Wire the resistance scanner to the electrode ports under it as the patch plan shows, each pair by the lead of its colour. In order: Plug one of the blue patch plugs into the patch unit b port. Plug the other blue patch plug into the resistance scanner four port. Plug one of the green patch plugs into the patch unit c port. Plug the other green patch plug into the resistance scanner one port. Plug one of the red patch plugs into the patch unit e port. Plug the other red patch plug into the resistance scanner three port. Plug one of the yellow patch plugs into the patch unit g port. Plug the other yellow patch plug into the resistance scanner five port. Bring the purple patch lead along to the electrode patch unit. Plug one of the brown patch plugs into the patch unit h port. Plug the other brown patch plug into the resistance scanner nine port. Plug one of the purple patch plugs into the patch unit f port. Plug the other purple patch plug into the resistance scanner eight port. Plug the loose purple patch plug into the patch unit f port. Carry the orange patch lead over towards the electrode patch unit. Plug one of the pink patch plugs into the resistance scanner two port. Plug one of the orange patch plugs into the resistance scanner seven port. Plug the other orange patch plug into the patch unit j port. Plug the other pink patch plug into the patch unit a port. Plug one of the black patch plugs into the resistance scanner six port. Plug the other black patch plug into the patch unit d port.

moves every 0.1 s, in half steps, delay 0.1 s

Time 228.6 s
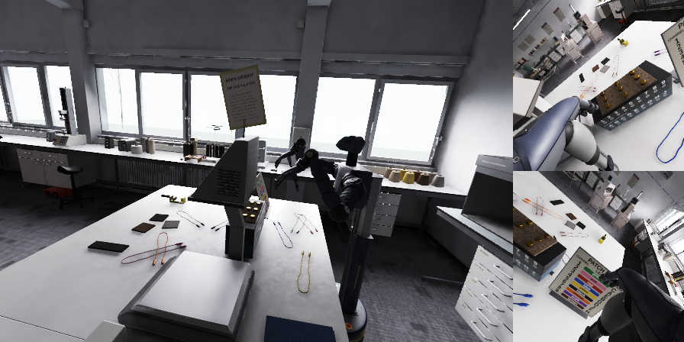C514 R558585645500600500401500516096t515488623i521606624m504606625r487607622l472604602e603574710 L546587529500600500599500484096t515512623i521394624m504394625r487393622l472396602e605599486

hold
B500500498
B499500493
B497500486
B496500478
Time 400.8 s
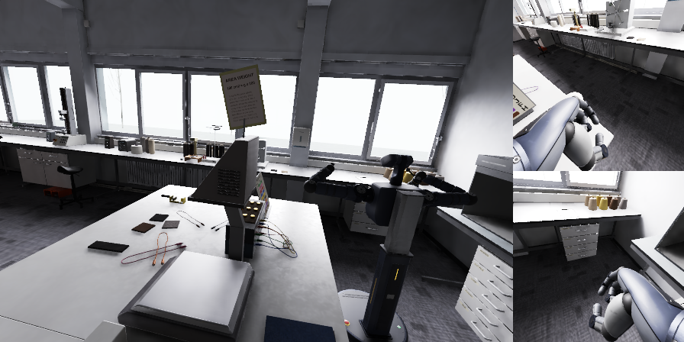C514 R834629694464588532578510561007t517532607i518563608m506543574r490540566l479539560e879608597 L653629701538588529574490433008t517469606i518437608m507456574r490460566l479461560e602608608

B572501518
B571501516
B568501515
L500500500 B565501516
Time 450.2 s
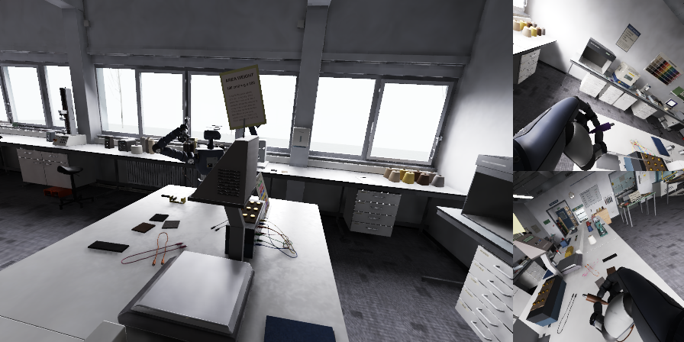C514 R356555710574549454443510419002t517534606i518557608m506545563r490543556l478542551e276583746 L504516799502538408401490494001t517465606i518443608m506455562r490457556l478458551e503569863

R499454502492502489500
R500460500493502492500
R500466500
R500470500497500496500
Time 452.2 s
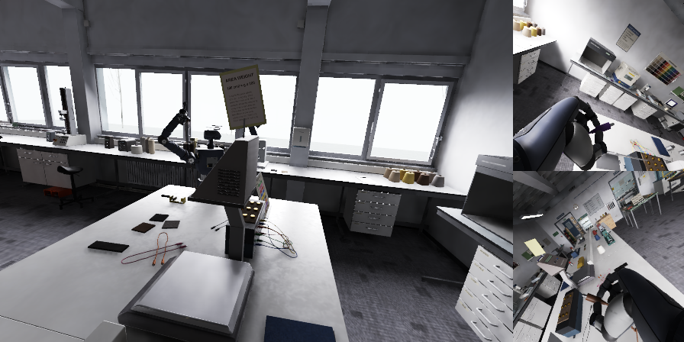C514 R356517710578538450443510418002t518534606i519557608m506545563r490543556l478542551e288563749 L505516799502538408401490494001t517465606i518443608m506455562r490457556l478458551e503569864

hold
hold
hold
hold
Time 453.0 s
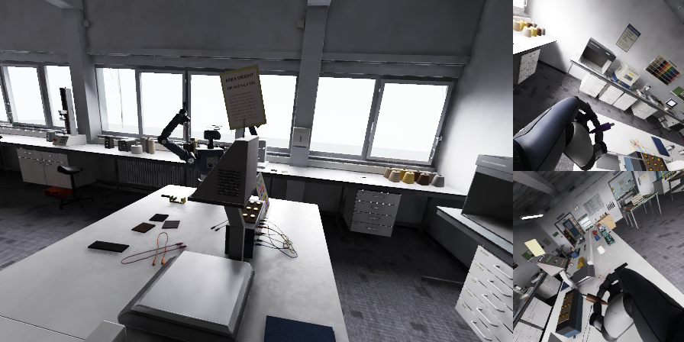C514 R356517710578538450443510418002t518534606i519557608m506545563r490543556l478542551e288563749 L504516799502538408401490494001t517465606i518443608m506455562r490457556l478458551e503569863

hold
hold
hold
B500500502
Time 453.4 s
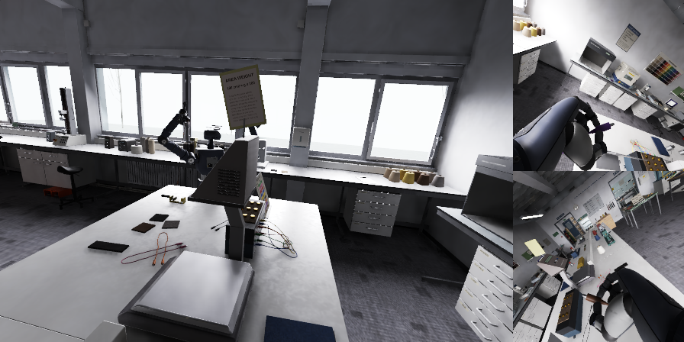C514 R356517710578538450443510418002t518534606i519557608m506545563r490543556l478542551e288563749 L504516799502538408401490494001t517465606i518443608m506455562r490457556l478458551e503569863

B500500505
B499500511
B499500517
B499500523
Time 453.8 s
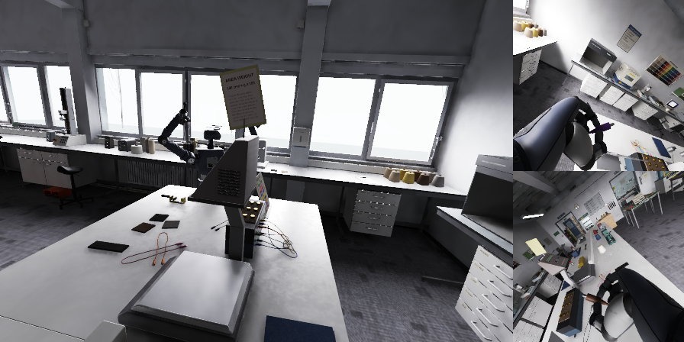C514 R358517710579538451444510418002t518534606i519557608m506545563r490543556l478542551e289563747 L505516800503538408401490493001t517465606i518443608m506455562r490457556l478458551e503569866

L501500503 B498500528
B498500534
R502498501 B498500539
B497500544
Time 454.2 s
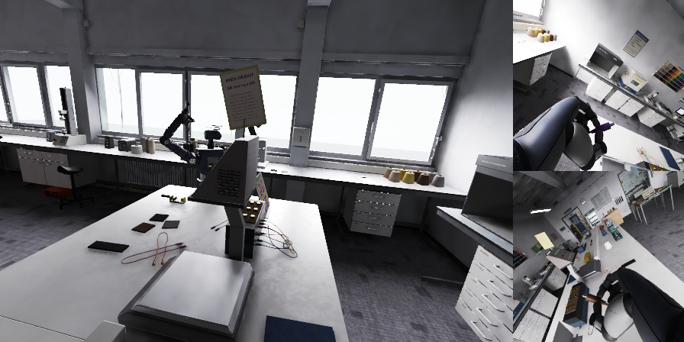C514 R368517709582538458451510413002t518534606i519557608m506545563r490543556l478542551e297563741 L507516812511538408402490484001t517465606i518443608m506455562r490457556l478458551e500569877

B497500548
L500500503 B497500553
L500500503 B496500557
B496500562
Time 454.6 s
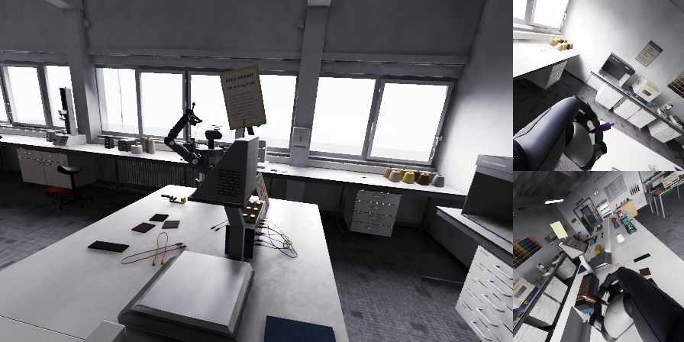C514 R386516710588538470464510407002t518534606i519557608m506545563r490543556l478542551e311563732 L509516832524538411405490470001t517465606i518443608m506455562r490457556l478458551e492569895

R500500503 B496500566
B496500569
B495500572
B495500575
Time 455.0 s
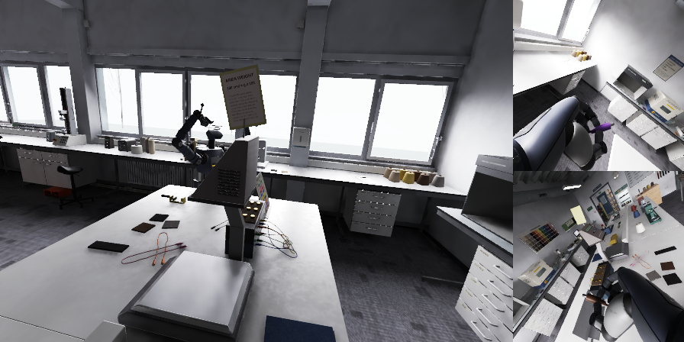C514 R410517717592538488483510402002t518534606i519557608m506545563r490543556l478542551e332563723 L506516860541538417413490452001t517465606i518443608m506455562r490457556l478458551e478569918

B495500578
L497498502 B495500580
R500500500 B495500582
B495500584
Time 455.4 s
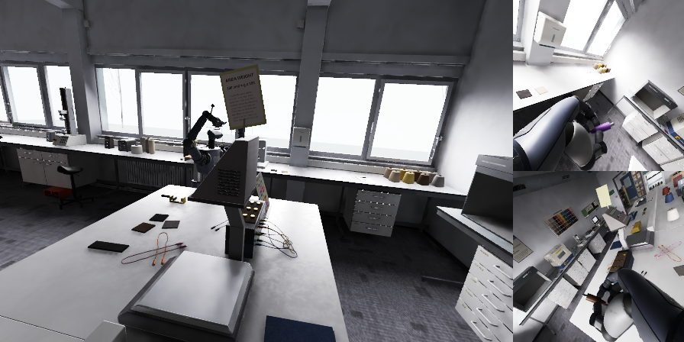C514 R436517730592538510506510401002t518534606i519557608m506545563r490543556l478542551e359563717 L496516892559538429426490433001t517465606i518443608m506455562r490457556l478458551e455569942

L500500500 B495500585
B494500586
B494500586
B495500587
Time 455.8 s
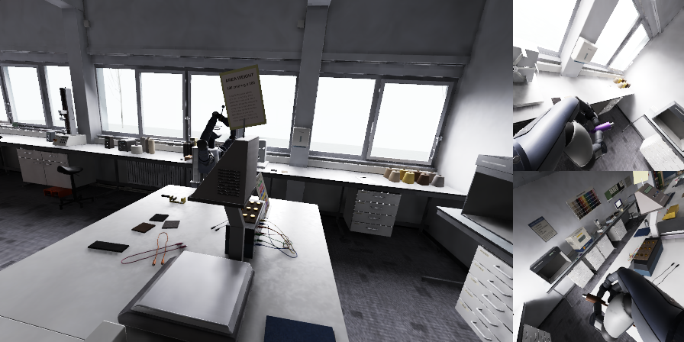C514 R461517750587538533531510406002t518534606i519557608m506545563r490543556l478542551e389563719 L478516922575538446445490417001t517465606i518443608m506455562r490457556l478458551e425569960

B495500586
L500500500 B494500585
B494500584
B495500583
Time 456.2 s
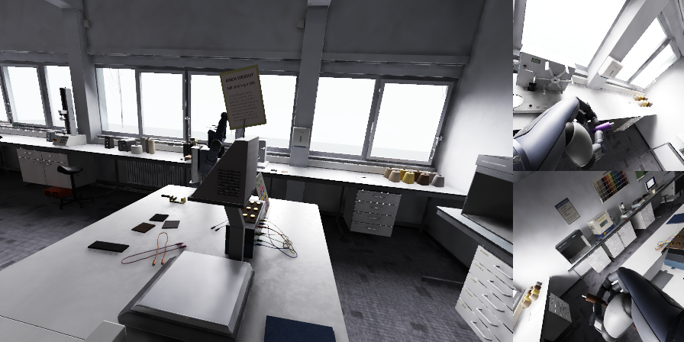C514 R479517777575538554555510417002t518534606i519557608m506545563r490543556l478542551e418563728 L451516947586538467469490406001t517465606i518443608m506455562r490457556l478458551e391569970

B495500581
B495500578
B495500576
B495500573
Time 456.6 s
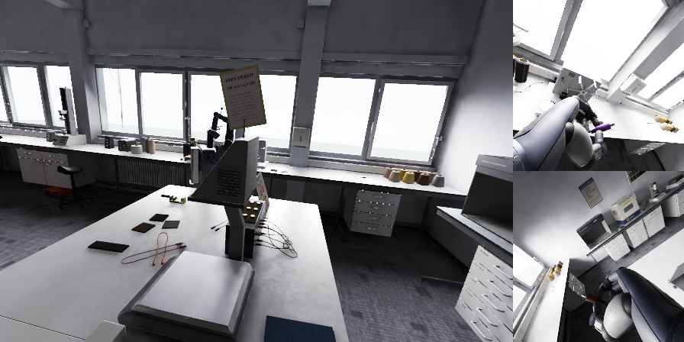C514 R489517805560538570573510432002t518534606i519557608m506545563r490543556l478542551e442563743 L421516964592538489492490401001t517465606i518443608m506455562r490457556l478458551e357569972

B495500569
B496500565
B496500561
R501500498 L503500499 B496500557
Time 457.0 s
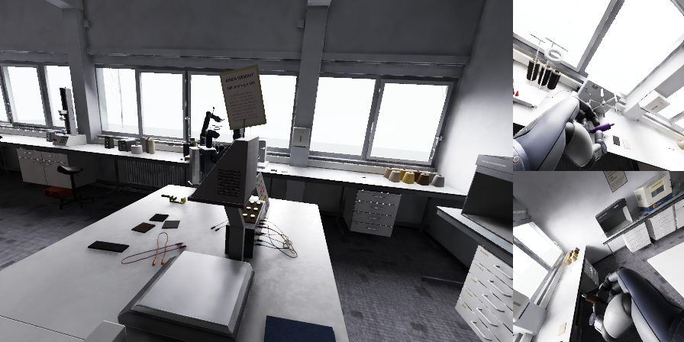C514 R493517828546538580584510447002t518534606i519557608m506545563r490543556l478542551e459563760 L396516972592538507511490401001t517465606i518443608m506455562r490457556l478458551e328569966

B496500552
B497500547
B497500542
B498500537
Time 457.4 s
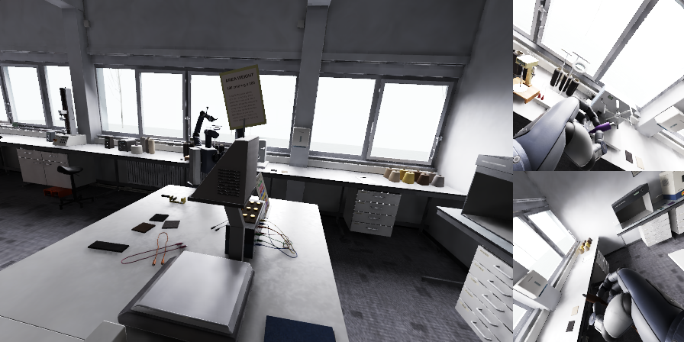C514 R491517851530538588593510464002t518534606i519557608m506545563r490543556l478542551e470563776 L370516974589538523529490405001t517465606i518443608m506455562r490457556l478458551e307569958

B498500532
R501500499 L503498500 B498500527
B498500521
B499500515
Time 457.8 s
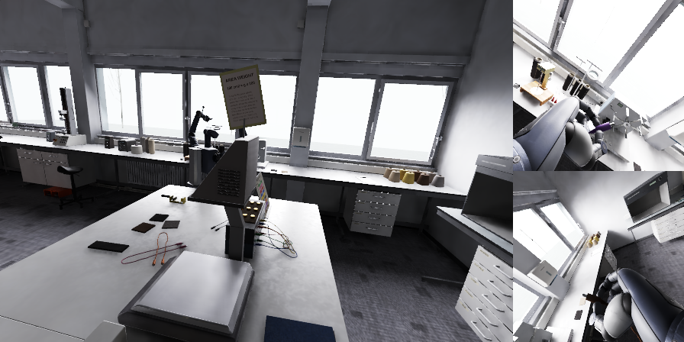C514 R489517864521538590596510473002t518534606i519557608m506545563r490543556l478542551e475563786 L356516974587538532539490408001t517465606i518443608m506455562r490457556l478458551e295569951

R500500497 L502500499 B499500510
B500500504
R502500499 B507500495
B519500484
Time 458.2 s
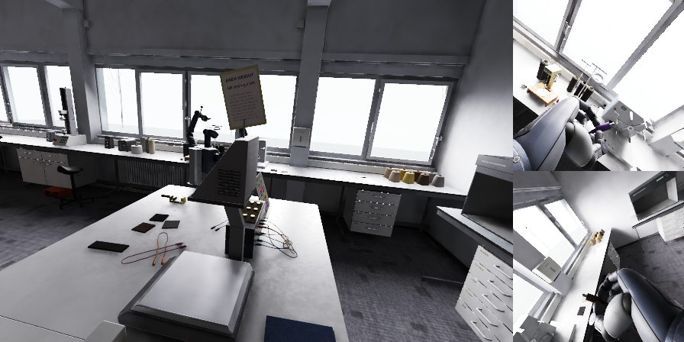C514 R488517867518538591597510477002t518534606i519557608m506545563r490543556l478542551e477563790 L351516973585538535542490410001t517465606i518443608m506455562r490457556l478458551e291569948

L507502505 B533499472
R513504510 L515504511 B545498461
L519504512 B553498455
B558497452
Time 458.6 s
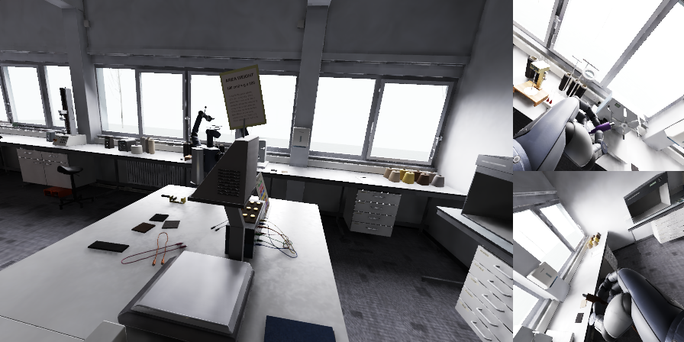C514 R497516867525537589595509470002t518534606i519557608m506545563r490543556l478542551e482563792 L368516982588537529535490407001t517465606i518443608m506455562r490457556l478458551e308569963

B560497451
B558497454
B551498461
B541498468
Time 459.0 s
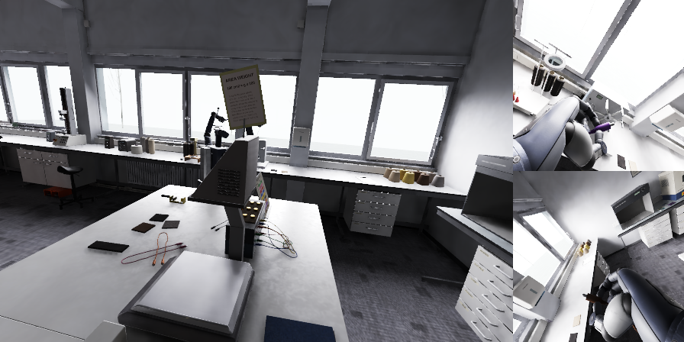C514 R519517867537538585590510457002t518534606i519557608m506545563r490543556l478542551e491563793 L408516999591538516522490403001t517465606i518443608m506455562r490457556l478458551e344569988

B528499478
L487496494 B514499490
R486496493
L481496492 B500499501
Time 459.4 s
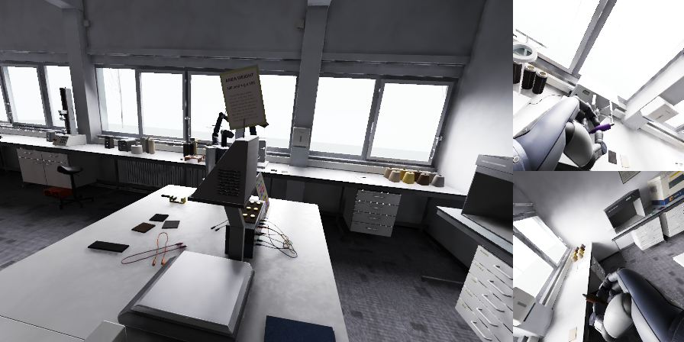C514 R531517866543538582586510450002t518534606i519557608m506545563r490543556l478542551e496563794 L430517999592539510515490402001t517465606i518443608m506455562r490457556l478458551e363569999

B501499499
B503499498
B505499497
B506499496
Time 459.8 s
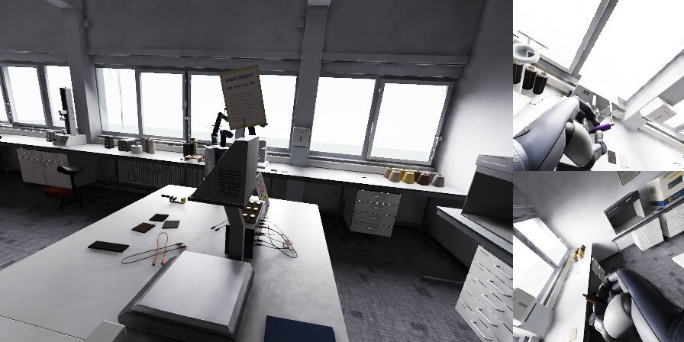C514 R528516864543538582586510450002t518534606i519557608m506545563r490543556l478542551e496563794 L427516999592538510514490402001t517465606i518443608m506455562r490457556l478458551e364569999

B506499495
B506499495
B507499495
B508499494
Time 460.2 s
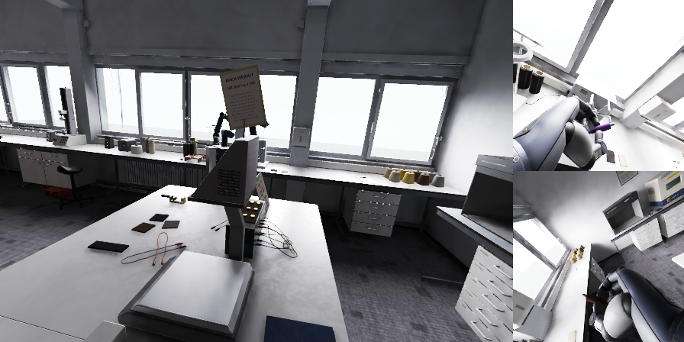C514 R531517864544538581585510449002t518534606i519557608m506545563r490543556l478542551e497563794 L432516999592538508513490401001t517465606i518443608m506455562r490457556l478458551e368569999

B509499493
B510499493
B510499494
B510499494
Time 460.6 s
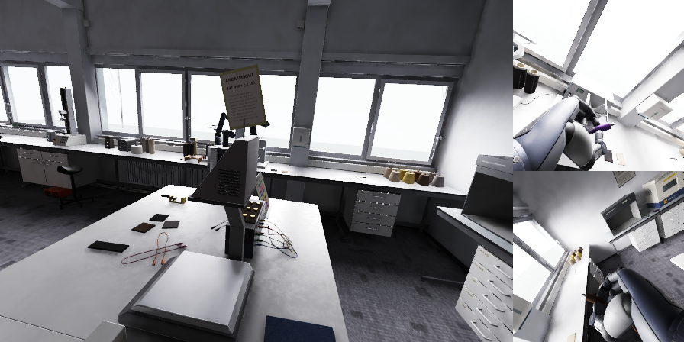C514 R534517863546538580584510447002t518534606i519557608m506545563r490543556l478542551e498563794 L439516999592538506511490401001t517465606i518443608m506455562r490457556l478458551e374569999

B511499493
B511499492
R502500501 B511499493
B510499493
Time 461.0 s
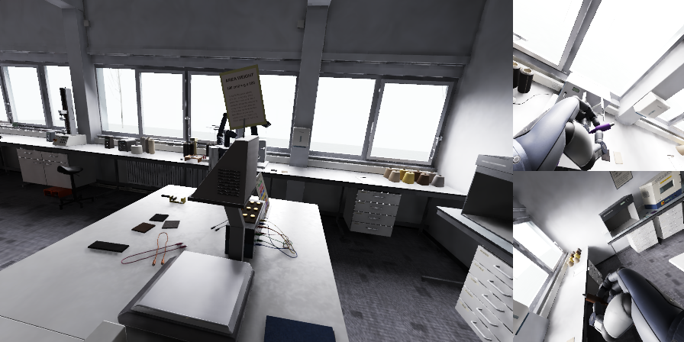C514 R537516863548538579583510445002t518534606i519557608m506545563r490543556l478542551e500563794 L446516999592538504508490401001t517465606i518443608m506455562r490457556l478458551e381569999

B510499493
B510499492
B510499492
B509499493
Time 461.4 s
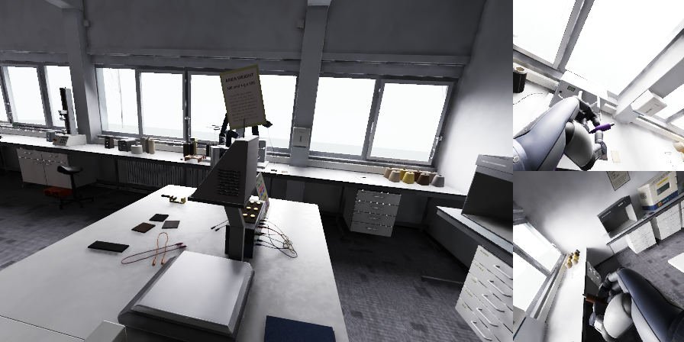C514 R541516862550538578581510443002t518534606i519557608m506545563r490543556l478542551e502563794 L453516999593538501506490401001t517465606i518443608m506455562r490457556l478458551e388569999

B509499494
B508499494
B507499495
Rt499503498m500499501l501500501 B506499495
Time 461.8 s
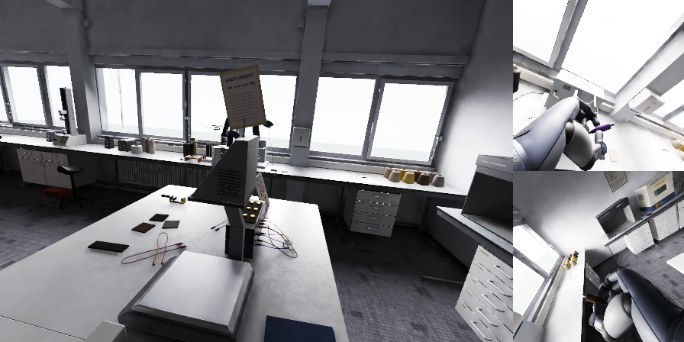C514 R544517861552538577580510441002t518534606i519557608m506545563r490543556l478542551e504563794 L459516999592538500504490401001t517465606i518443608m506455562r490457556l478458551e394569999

B506499495
B505499495
B504499497
B503499497
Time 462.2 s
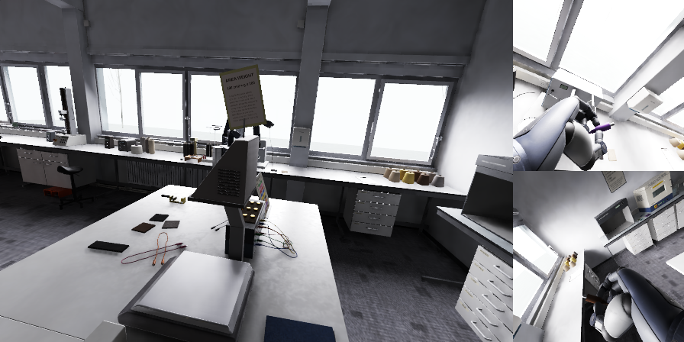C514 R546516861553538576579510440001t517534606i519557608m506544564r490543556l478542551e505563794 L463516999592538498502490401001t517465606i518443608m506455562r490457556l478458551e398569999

hold
hold
hold
B501499498
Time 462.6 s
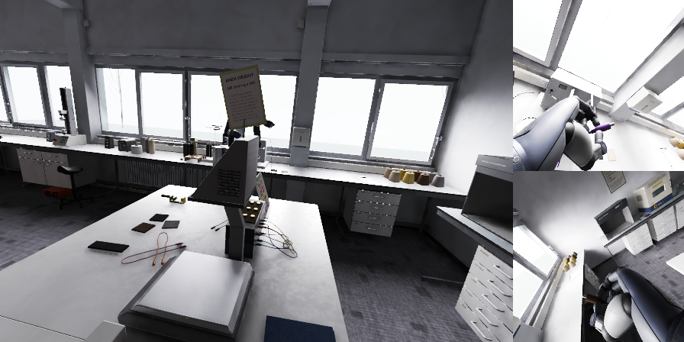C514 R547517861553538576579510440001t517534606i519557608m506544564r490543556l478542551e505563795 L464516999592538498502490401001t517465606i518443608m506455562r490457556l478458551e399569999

hold
B501499499
B501499499
B502499498
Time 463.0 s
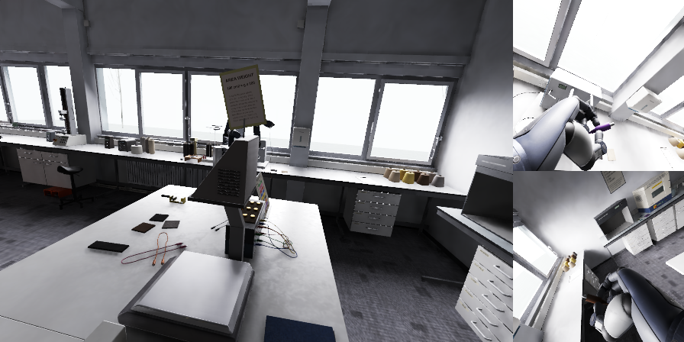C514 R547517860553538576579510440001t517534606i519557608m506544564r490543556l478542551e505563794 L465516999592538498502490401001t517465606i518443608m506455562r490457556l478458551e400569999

B503499498
B503499498
B503499499
B503499499
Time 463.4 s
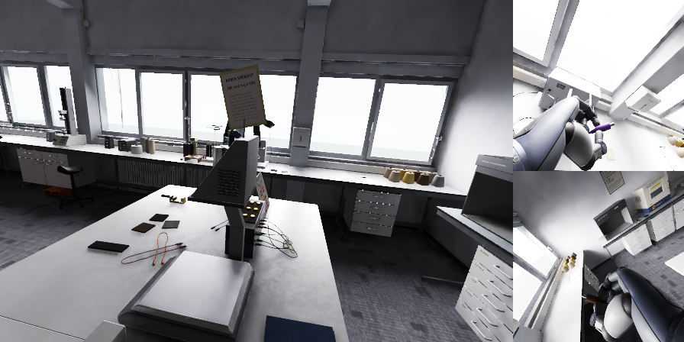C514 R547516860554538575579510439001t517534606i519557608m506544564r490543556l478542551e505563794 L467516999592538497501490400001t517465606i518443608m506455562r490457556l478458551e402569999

B503499498
B504499498
B504499497
B504499498
